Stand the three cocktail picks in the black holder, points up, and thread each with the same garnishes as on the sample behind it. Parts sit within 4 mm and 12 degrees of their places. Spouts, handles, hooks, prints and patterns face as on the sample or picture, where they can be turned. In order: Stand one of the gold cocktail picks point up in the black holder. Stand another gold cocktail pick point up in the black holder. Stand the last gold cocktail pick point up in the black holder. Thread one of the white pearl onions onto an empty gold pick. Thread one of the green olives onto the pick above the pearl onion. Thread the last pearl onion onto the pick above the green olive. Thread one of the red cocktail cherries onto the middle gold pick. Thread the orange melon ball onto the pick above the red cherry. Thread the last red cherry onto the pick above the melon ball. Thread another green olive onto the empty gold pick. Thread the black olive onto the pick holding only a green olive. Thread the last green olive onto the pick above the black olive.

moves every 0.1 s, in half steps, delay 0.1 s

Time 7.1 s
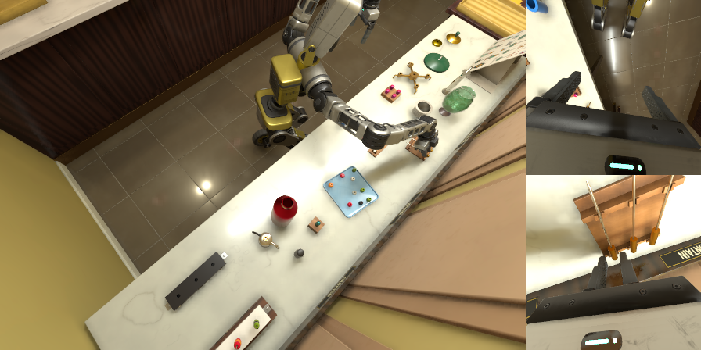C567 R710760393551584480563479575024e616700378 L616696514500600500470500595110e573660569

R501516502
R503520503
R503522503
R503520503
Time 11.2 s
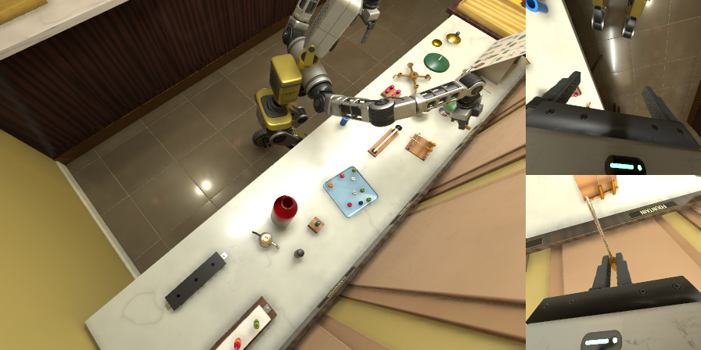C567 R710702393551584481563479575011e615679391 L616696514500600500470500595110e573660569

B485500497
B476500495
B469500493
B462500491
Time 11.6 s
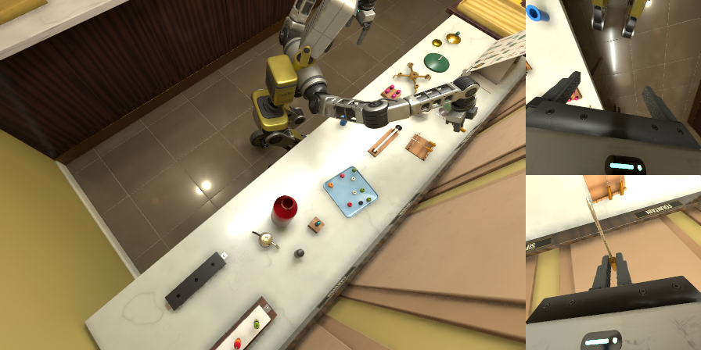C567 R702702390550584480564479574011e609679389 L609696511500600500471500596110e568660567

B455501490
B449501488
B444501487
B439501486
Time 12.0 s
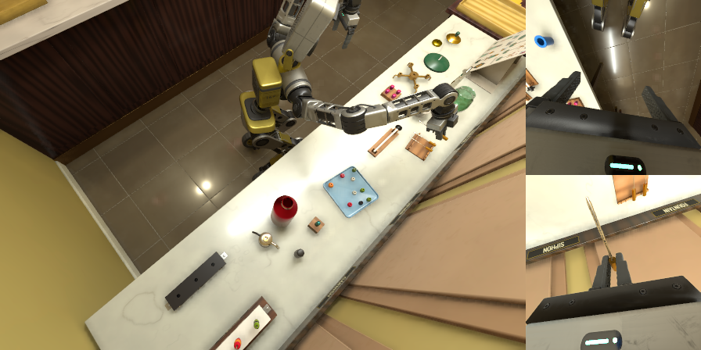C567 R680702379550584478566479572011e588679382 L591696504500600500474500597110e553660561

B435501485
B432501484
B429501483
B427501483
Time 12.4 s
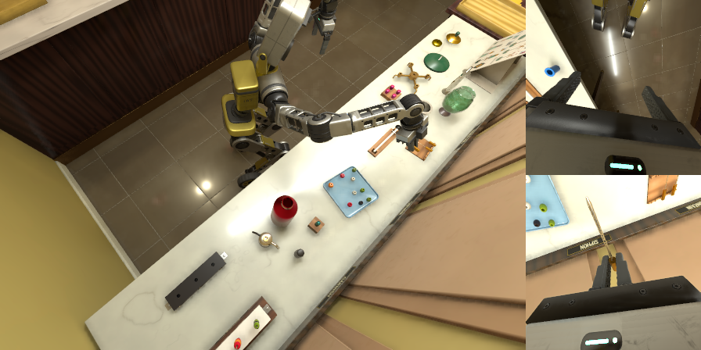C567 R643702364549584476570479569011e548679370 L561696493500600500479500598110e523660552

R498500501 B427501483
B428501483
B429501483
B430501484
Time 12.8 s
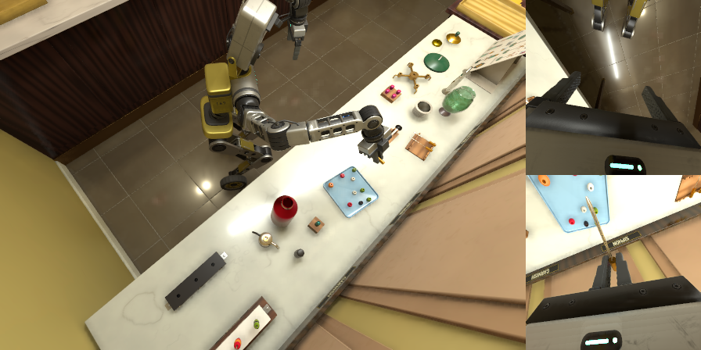C567 R611702352548584474573479566011e521679364 L535696485500600500484500599110e503660546

B433501485
B437501486
B442501486
B447500487
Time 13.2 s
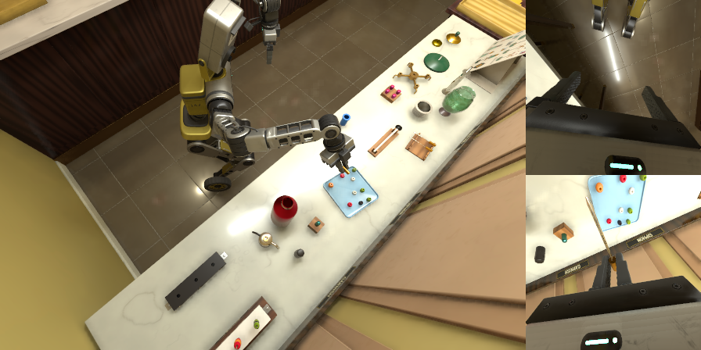C567 R578702342547584472575479562011e488679357 L508696478500600500488500599110e478660540

B453500489
B460500491
B467501492
B474501494
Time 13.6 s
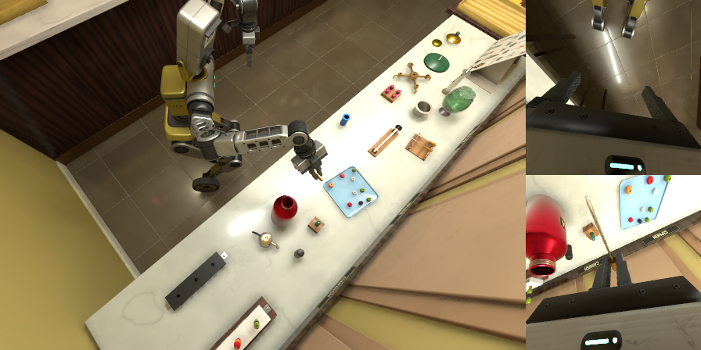C567 R553702335546584470577479560011e460679353 L488696474500600500491500600110e458660536

B481500496
B489500498
hold
hold
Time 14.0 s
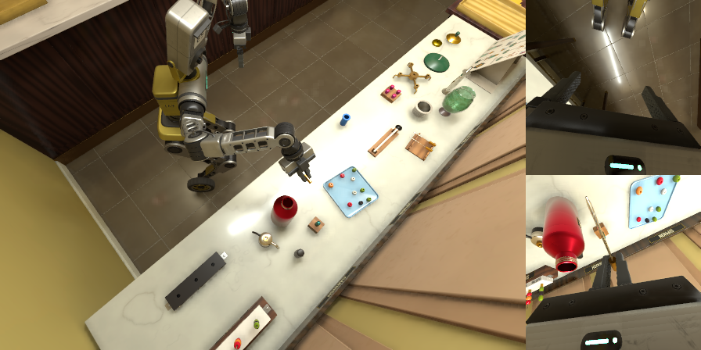C567 R546702334545584470578479559011e454679352 L482696473500600500492500600110e453660536

hold
hold
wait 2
R491492495
R481482486
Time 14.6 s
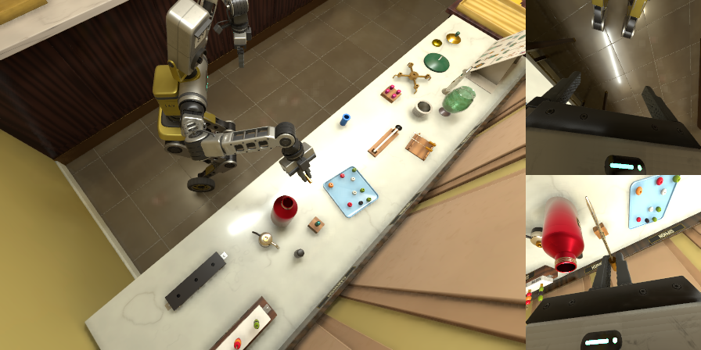C567 R547702334545584470578479559011e453679352 L483696473500600500492500600110e453660536

R465468471
R448458461500502500500
R430458448503512497500
R417466443506524493500
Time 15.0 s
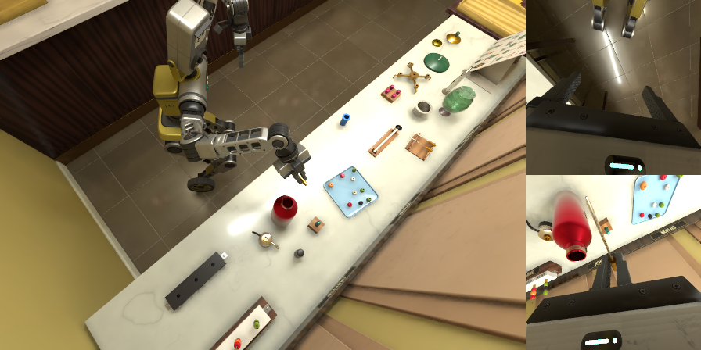C567 R540696329545584470578479559011e449679351 L483696473500600500492500600110e453660536

R411482439511540489500
R411498439515554483500
R414512441517562478500
R418520446516564476500e445554464
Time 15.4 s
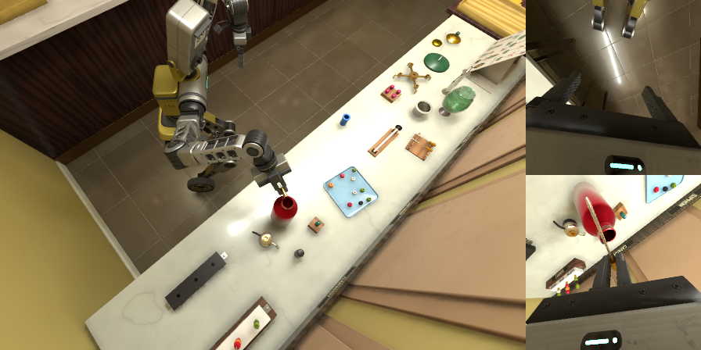C567 R519692315543582463590466528011e433686343 L482696473500600500492500600110e453660536

R422526449516564476500
R425532452516564474500
R430536455515562473500
R435536457512560471500e454552486
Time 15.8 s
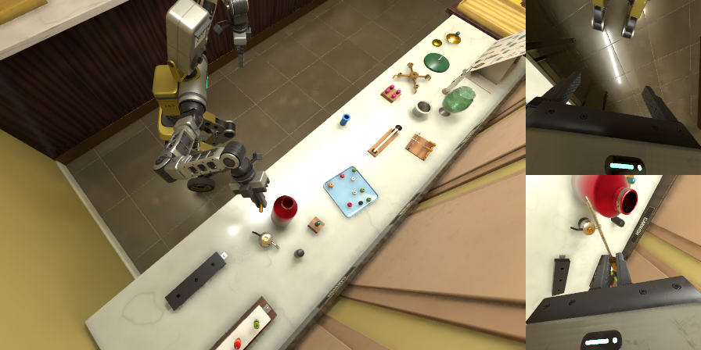C567 R505697305540580454586450487011e425696338 L483696473500600500492500600110e453660536

R435538457512560471500e437534499
R434540458513560469500e433524505
R435544457513558467500
R437546456512558465500
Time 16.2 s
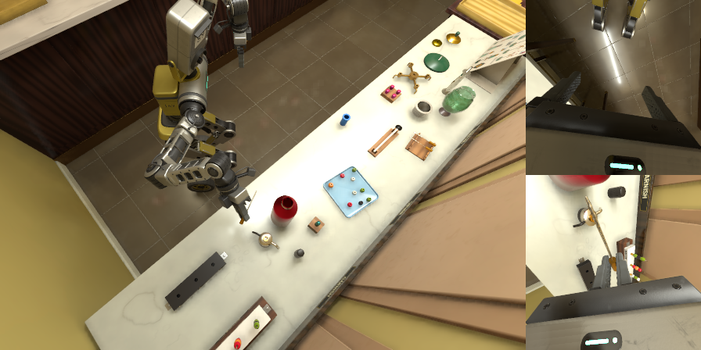C567 R491705296535576445558436450011e413705337 L482696473500600500492500600110e453660536

R435548457510558461500
R435548457510558460500
R437548456510556460500
R438548453508556460500e457536515
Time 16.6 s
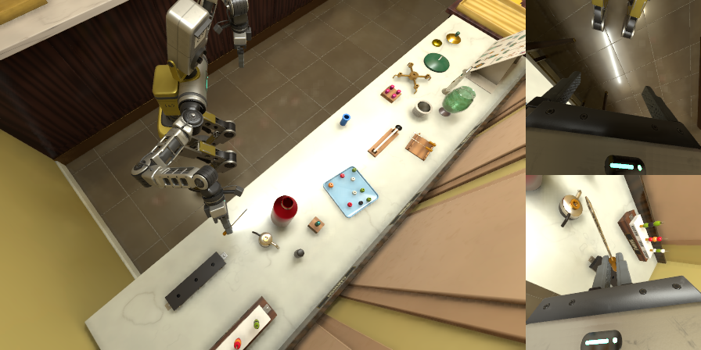C567 R475716286530570436507431428011e396711341 L482696473500600500492500600110e453660536

R438550453506556457500e462548513
R440550453506554455500
R440550451506552455500
R441552448505552453500
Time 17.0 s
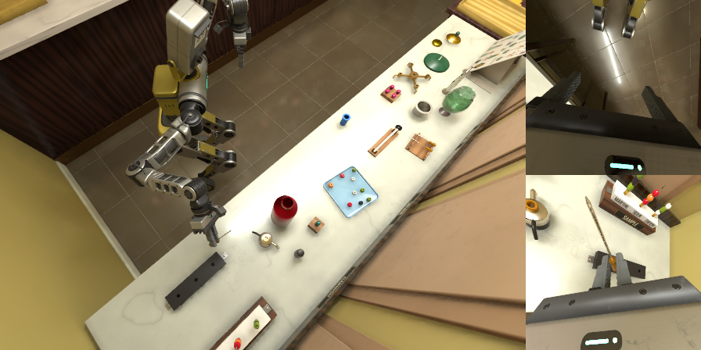C567 R464726277525565429462439431011e390719344 L482696473500600500492500600110e453659536

R439552445502552452500
R438550443502550450500e484552513
R438550436501548448500e491556510
R438550430499546449500e495548509
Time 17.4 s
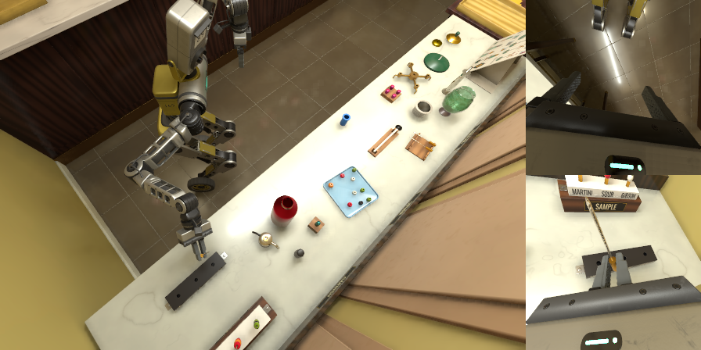C567 R450738264518558421418465455011e384731348 L483696473500600500492500600110e453660536

R438546426499542453500e503538503
R440542420498536458500
R451532420499524470500
R462520425498514484500
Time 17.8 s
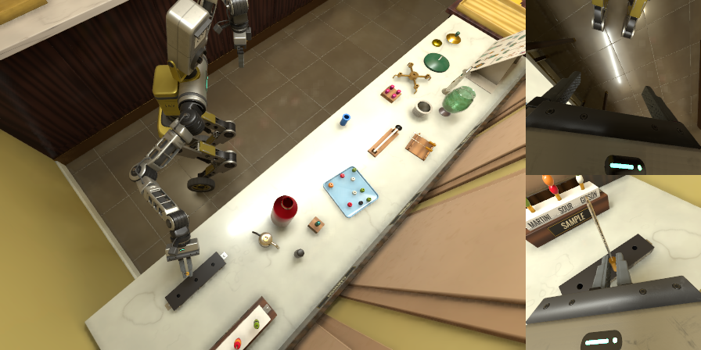C567 R438747250514553416402493479011e385737348 L482696473500600500492500600110e453660536

R474508446
R484504465499502498500
R493500483
hold
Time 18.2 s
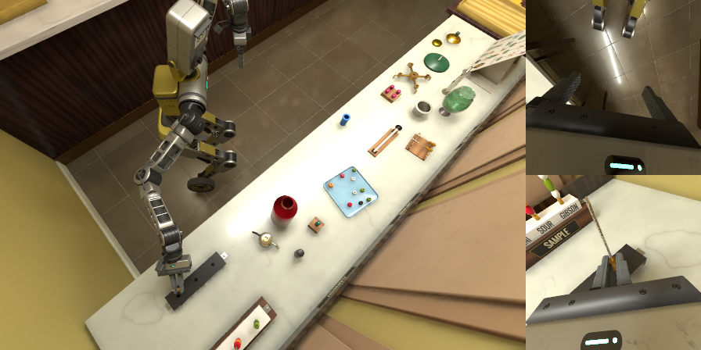C567 R431751237512552415401501486011e390738345 L482696473500600500492500600110e453660536

hold
hold
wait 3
R503498501
hold
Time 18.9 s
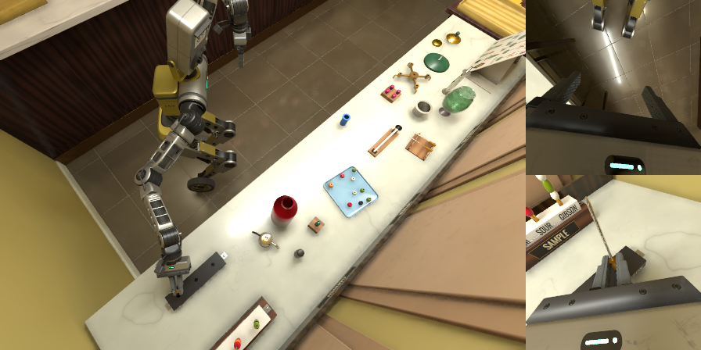C567 R431750237512552415401500486011e390738345 L482696473500600500492500600110e453660536

hold
hold
R492504486
R488508475
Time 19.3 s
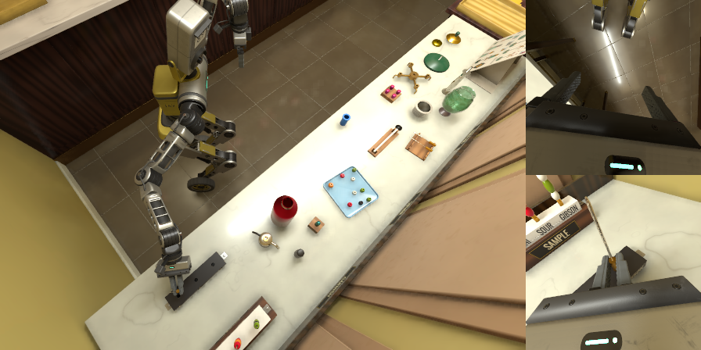C567 R431750236512551415401500486011e391738344 L482696473500600500492500600110e453660536

R488512475498500501500
R491516484
R494520491
R498522494
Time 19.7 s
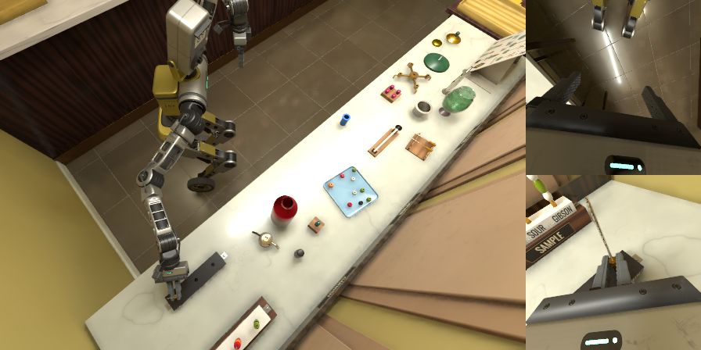C567 R429753232512551415401500486011e392738343 L482696473500600500492500600110e453660536

R499520498
R500520500
R498520501
R502524499
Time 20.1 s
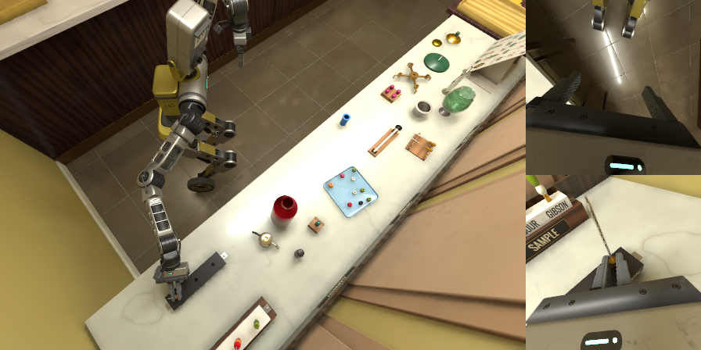C567 R429758232512551415401500486011e392739344 L482696473500600500492500600110e453660536

R500516500e503514501
hold
hold
R502502499500500500512
